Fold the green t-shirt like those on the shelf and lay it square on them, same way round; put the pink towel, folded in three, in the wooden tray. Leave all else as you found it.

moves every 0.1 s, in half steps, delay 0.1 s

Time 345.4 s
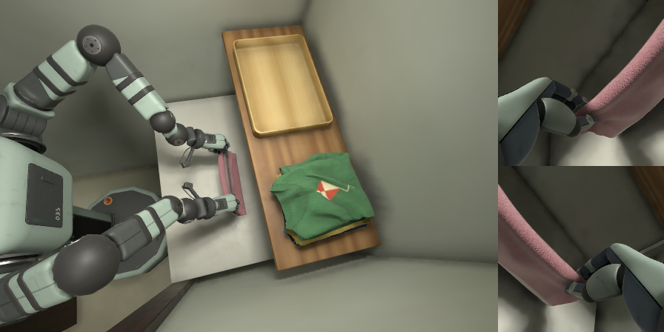C571 R505704284525597507593474527005t511527605i514544606m504545605r489539603e444608240 L495704332525597504405525484006t513471604i519453606m503454606r490459602e419620362

R486452495503500494500 L481452497501500493500t501480492
R484452497501498493500 L481452497503500494500t502479492i498514494m501507497
R484452497501498493500 L480452495501500496500r500502499
R484452497503500494500 L480452495501500496500i499515494
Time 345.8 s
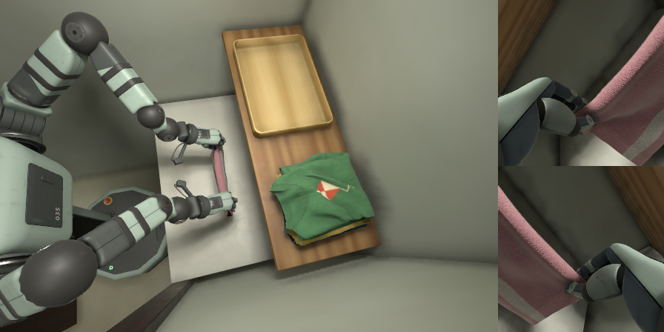C571 R502693283529595508591470528005t511527605i514544606m504545605r489539603e439600237 L491694331529596505406530484005t513472604i516453606m503454606r489460603e414614364

R484452497503500494500 L481450497503500494500
R483452495503500494500 L483450498501500493500
R481454497503500494500 L483454498501500493500m501507496
R483460498501500496500 L484458497e482486505
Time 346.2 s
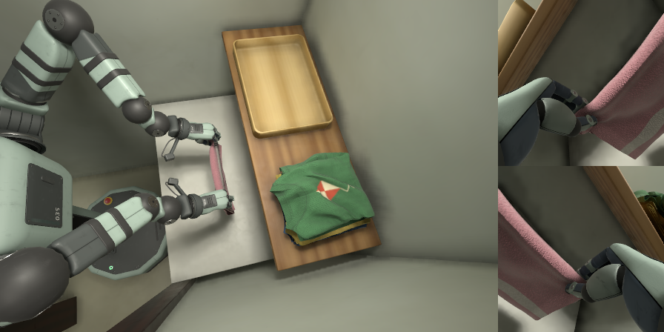C571 R500684283532594510590466527005t511527605i514544606m504545605r489539603e434595235 L488684331533594505407534484005t514472605i518453606m503454606r489460602e409609364

R486466498501500496500 L487466496501500496500
R490474499 L490474499501500496500t501478492
R493482499500500497500 L491482498
R494490497 L494490497
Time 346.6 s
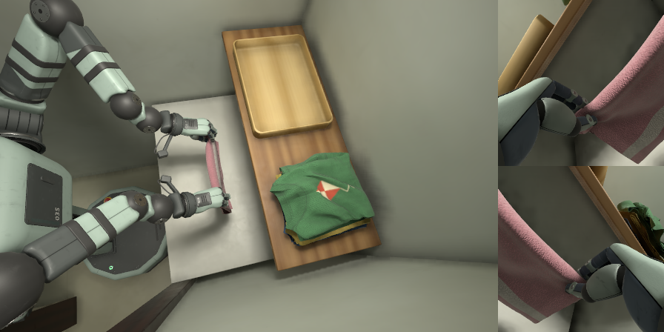C571 R497677283535593511589463527005t511527605i514544606m504545605r489539603e429591233 L486677331536593506408536484005t514471605i519453606m504454606r489460602e405605365

hold
L499498499m500508496
hold
hold
